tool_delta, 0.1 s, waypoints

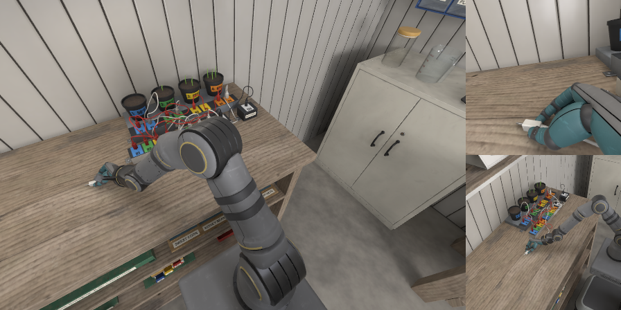R -441 561 378, -78 56 -27, -32 0 95, 1, tips 14 30 104, 13 49 105, 5 38 52. Base. Head -30 49. Camera 570, 0 75 66, 100 0 0

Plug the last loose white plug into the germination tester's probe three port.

R501500500501498500499t501518492i504482492m500500500 B500501500 E502500
